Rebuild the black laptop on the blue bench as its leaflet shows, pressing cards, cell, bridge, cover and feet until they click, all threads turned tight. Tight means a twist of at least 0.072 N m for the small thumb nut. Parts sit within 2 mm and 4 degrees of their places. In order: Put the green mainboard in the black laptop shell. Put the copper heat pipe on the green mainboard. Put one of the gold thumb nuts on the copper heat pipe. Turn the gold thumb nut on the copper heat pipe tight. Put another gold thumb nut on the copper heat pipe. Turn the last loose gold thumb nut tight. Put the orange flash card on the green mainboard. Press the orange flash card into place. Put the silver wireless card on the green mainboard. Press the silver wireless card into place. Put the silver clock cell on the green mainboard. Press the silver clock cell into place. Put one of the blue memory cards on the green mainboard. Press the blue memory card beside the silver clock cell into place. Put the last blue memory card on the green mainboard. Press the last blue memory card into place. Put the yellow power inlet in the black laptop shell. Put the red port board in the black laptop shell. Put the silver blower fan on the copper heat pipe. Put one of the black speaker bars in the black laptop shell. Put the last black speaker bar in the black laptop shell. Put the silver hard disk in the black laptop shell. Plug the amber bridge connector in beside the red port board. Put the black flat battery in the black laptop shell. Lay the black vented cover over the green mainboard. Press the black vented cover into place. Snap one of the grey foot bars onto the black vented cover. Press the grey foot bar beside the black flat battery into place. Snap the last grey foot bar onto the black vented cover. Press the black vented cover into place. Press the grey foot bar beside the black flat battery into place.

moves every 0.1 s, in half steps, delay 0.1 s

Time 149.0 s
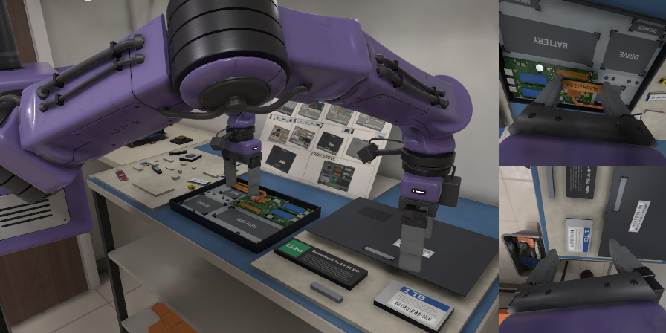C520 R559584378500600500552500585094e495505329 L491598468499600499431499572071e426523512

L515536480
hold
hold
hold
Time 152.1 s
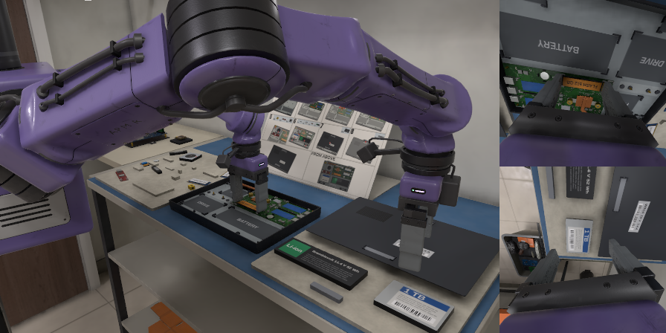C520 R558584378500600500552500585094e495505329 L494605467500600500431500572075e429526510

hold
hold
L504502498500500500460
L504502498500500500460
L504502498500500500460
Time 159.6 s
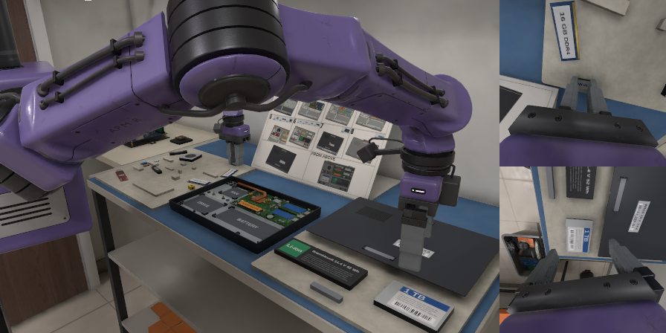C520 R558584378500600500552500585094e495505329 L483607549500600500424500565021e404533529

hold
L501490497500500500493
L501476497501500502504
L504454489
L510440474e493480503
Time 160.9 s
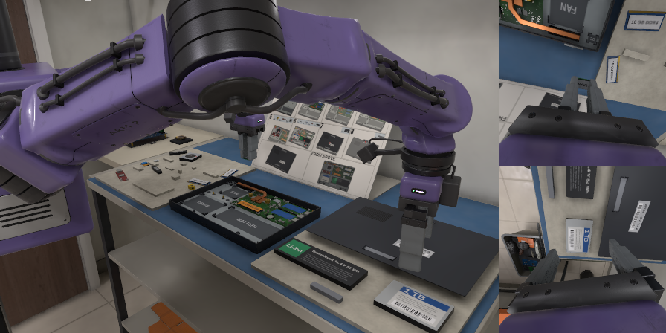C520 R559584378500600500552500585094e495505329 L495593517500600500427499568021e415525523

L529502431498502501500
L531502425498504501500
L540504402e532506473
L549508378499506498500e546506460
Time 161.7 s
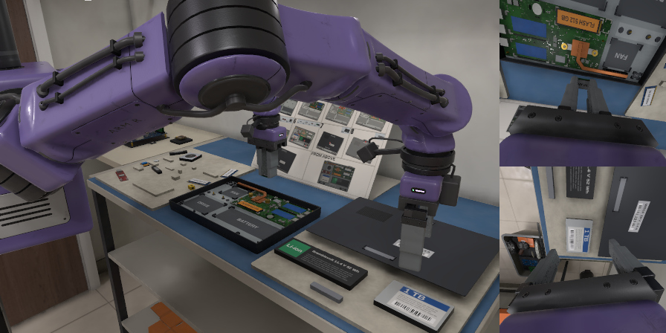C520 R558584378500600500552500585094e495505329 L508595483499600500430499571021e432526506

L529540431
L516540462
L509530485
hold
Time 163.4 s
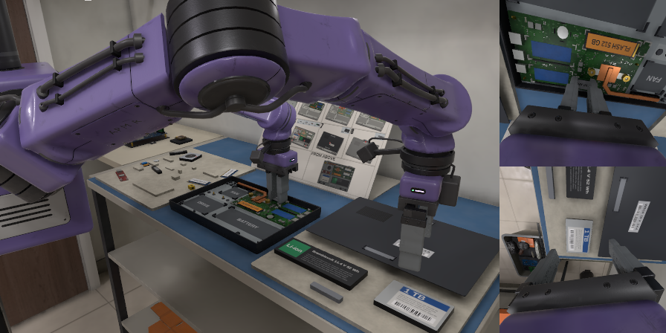C520 R558584378500600500552500585094e495505329 L512606474500600500430500572021e437531499

hold
hold
L504504498500500500510
L504504498500500500504
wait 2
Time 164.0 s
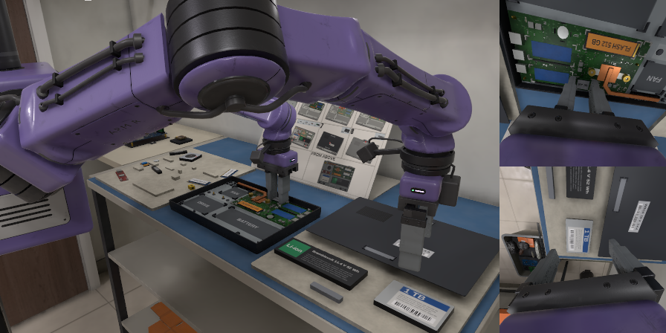C520 R558584378500600500552500585094e495505329 L512606474500600500430500572025e437531499

L502502499
L502498499
L502496499e489500520
L502492499e487498521
L502494499e489502520
hold
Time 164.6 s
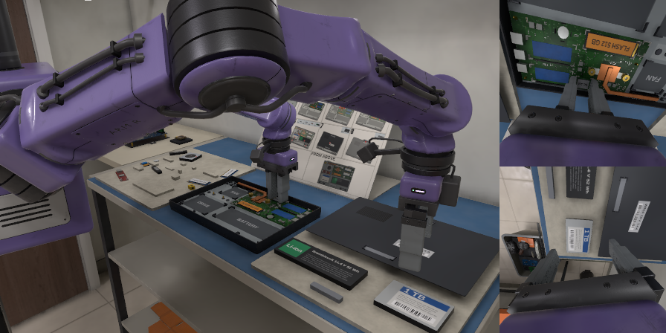C520 R558584378500600500552500585094e495505329 L512605474500600500430500572025e436531500

hold
hold
L504502498
hold
L504502498500500500475
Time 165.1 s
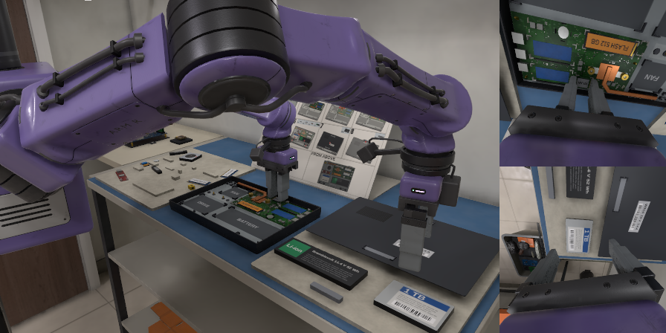C520 R558584378500600500552500585094e495505329 L512604474500600500430500572025e436531500

hold
hold
hold
L501506497
L501512497
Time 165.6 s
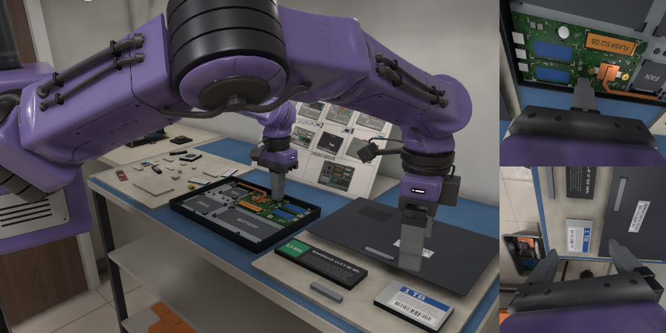C520 R558584378500600500552500585094e495505329 L512604474500600500430500572000e436531500

L502518499
L504524498
L504526498
L504532498
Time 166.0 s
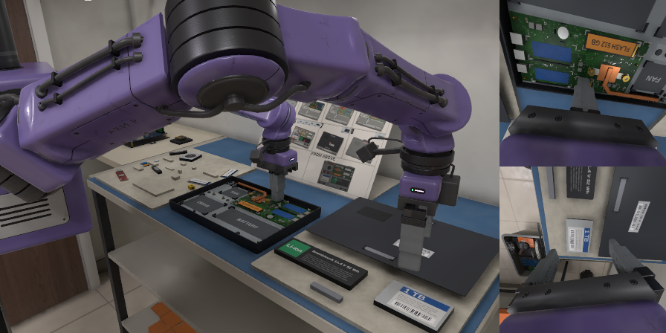C520 R558584378500600500552500585094e495505329 L512605474501600500430500572000e437532499

L504536498
hold
L504532498
L504524498
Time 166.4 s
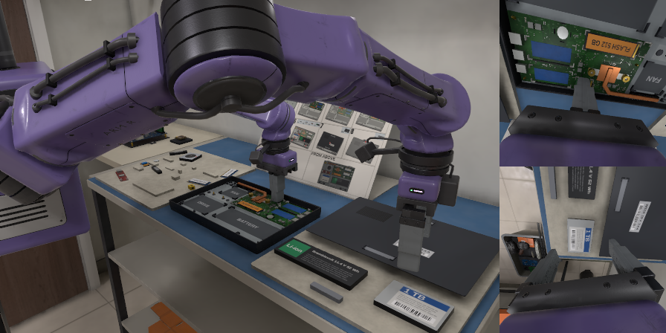C520 R558584377500600500552500586094e495505329 L512606474501600501430500572000e437532500

L504516498
L504510498
L504506498
hold
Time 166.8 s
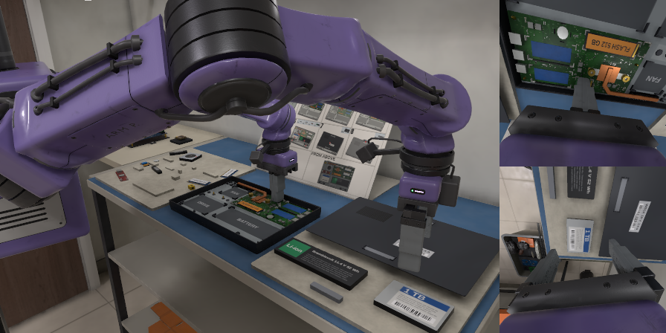C520 R558584378500600500552500586094e496505331 L512606474500600501430500572000e436532500

L504506498
hold
L504506498
hold
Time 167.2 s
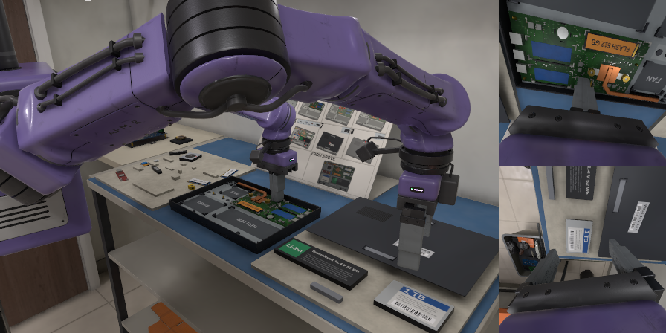C520 R558584378500600499552500585094e495505330 L512606474500600500430500572000e436532500

L504504498502500499529
L504494498
L502480499
L495458504e482478530
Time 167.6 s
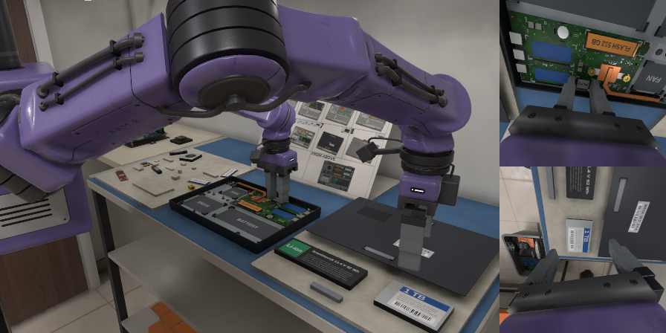C520 R558584378500600500552500585094e495505329 L512605475501600500430500572029e436531500

L485446515e471470543
L460446539501498502500e449466568
L436456563499494503500e425468592
L410466589499492503500e399468610
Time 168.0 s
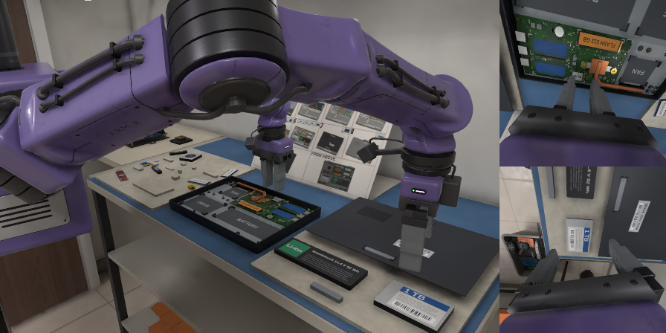C520 R559584378500600500552500585094e495505329 L507596479501600501430500571029e431526507

L393474606498492501500e380470614
L382478615500490500500e361476611
L378482615501490502500e350486601
L376486615501490502500e344496588
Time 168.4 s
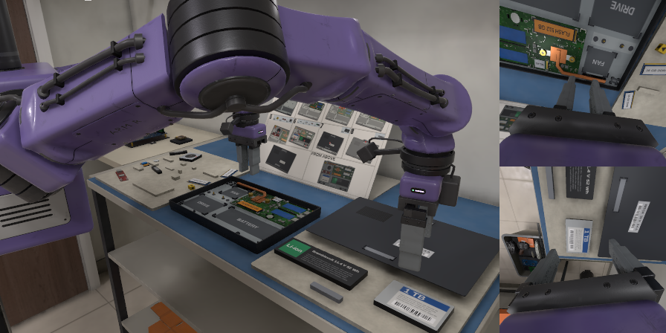C520 R558584378500600500552500585094e495505329 L489592497501600500426501567029e413521523

L376492615499490503500e342504573
L384496610499490503500e348510558
L397498598499492503500e364518542
L417500575501494502500
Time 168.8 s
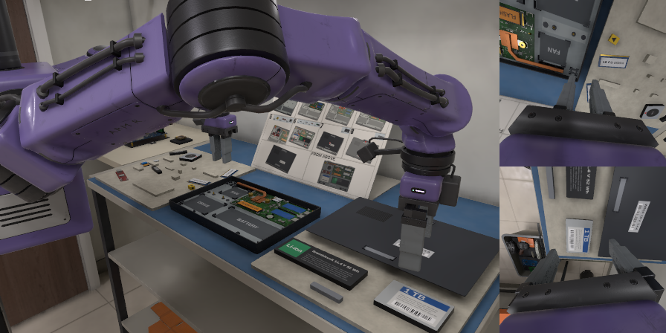C520 R558584378500600500552500585094e495505329 L471590515501600500423501563029e392521533

L436500559501496502500
L444502553501496502500
L440502557501494502500
L424504575501492502500
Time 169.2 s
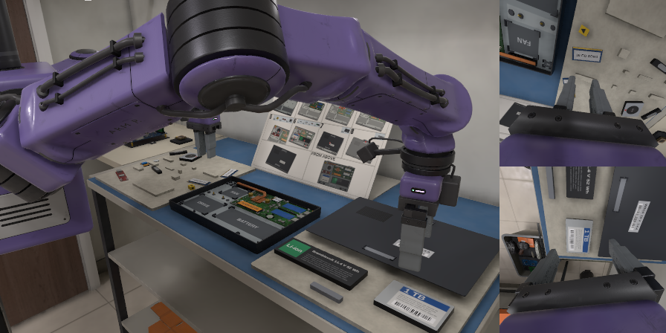C520 R559584378500600500552500585094e495505329 L460590524501600500421501561029e379523535

L405506592501492502500
L389508605501492502500
L382510610501492502500
L378514615501490502500
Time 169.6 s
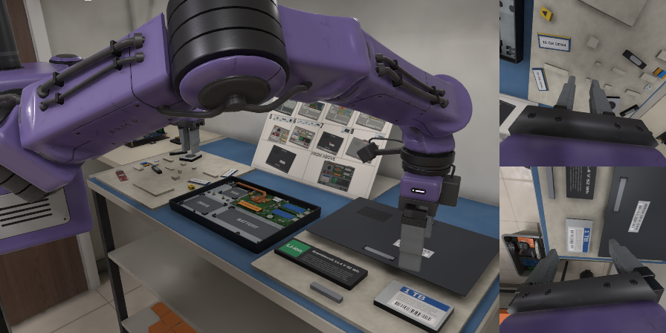C520 R558584378500600500552500585094e495505329 L444591540501600500418500558029e362526535

L379516617501490502500
L378522615501490502500
L384526610501490502500
L399532594501492502500
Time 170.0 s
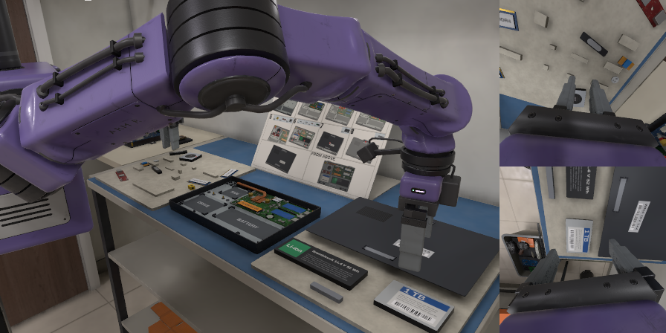C520 R558584378500600500552500585094e495505329 L425594559501600500415500553029e346532531

L421536574501494502500
L448538547
L472536525
L489526509500498500500
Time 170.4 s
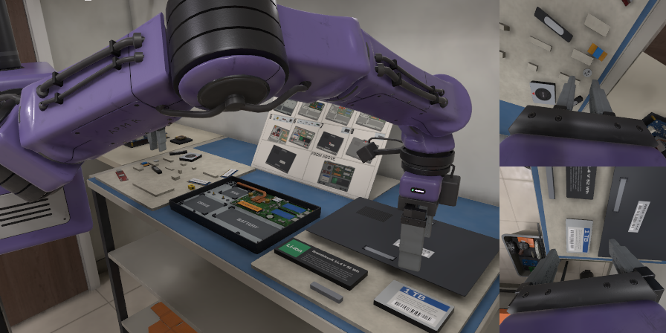C520 R558584378500600500552500585094e495505329 L414600569500600500414500551029e341534528

hold
hold
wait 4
L502500495
hold
